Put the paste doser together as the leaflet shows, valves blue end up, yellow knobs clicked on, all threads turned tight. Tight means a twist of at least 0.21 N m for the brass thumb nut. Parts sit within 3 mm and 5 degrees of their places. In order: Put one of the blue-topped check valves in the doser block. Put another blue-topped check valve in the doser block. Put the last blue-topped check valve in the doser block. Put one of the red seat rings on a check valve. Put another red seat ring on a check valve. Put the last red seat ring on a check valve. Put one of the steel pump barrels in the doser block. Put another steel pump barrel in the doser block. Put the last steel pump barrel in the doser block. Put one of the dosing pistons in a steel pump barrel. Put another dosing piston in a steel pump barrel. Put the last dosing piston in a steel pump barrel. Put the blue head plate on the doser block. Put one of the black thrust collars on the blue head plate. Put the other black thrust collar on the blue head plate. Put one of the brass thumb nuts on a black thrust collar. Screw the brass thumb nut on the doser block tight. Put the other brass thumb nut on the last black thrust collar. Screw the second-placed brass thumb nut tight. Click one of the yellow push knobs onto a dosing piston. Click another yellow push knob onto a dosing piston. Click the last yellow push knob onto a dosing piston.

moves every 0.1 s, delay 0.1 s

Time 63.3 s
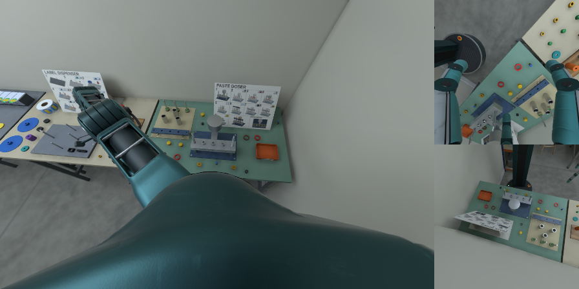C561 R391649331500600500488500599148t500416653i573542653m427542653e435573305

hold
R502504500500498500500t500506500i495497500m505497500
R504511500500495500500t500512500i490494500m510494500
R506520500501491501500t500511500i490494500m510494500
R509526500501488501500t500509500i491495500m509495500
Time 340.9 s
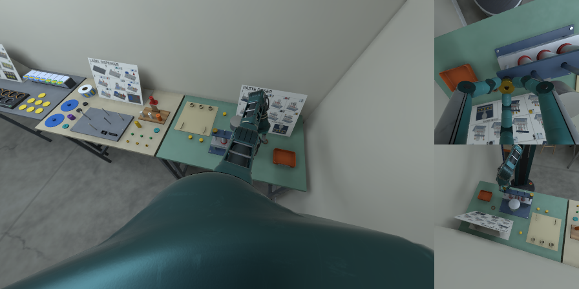C561 R554678359500600500451500587023t500480651i518510651m483510652e522611313

R499500499500493500500t500499500i501501500m499501500
R499500500500476500500t500499500i501501500
R499500501501458501500t500499499m500500499
R500500500501450500500t500499499m500500499
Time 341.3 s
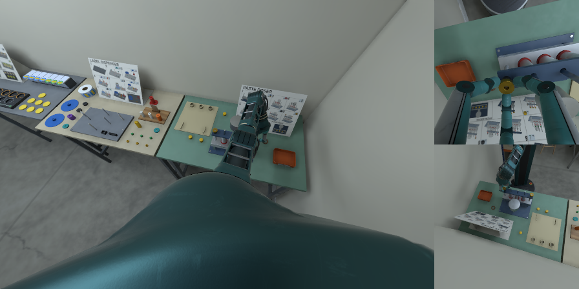C561 R554678360500600500436500577028t500477652i520511652m481511652e520615311

R500500499500449499500
R500500499500449499500
R500500499500449500500
R500500499500449500500m499500500
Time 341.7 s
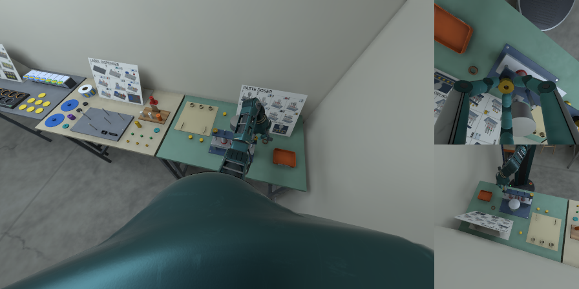C561 R554678360500600500401500511030t500476651i520512652m481511651e516629300

R500500500500448500500t500500501i501500500m498501501
R500501499501449500500
R501500499501453500500
R501500500501471500500
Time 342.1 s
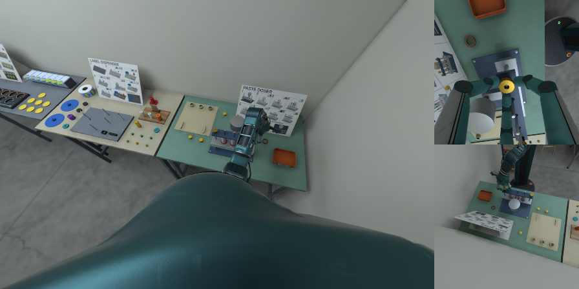C561 R554678360500600500422500437031t500476652i521512652m480512652e515636290

R501500500500490500500
Rt500499500i501501500m499501500
R500500500500500500500
hold
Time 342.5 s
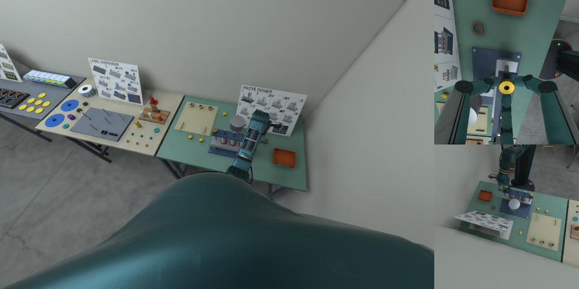C561 R554678360500600500441500419031t500476652i521512652m479512652e516637288

Rt500502500i499499500m502499500
R500500500500501500500t500504500i497498500m504498500
R500500500500503500500
R499500500500503500500t500504500i497498500m504498500
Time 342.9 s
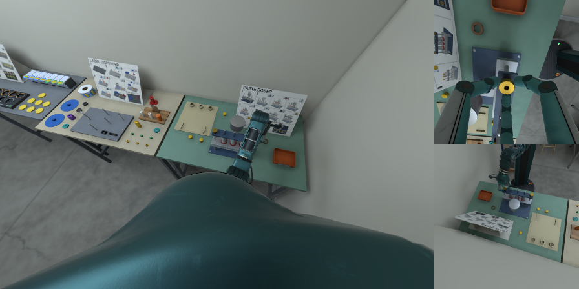C561 R554678360500600500441500419030t500477652i521512652m480512652e516637288

R499500500500503500500t500501500i500500501m501500500
R500501500500503500500t500509496i488493494m513493494
R500501500500506500500t500519490i476486485m524486485
R500500499500523500500t500525485i469482477m531482477
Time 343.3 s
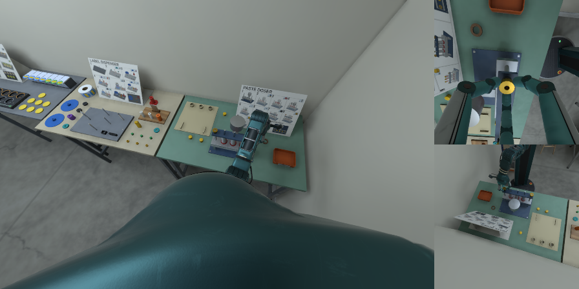C561 R554678360500600500436501423025t500480652i518511652m483510652e516637288

R500500500499541501500t500524486i470483479m530483478
R499500500499549500500
R499499500500551499500t500523487i471483480
R499499500500551499500m529483479
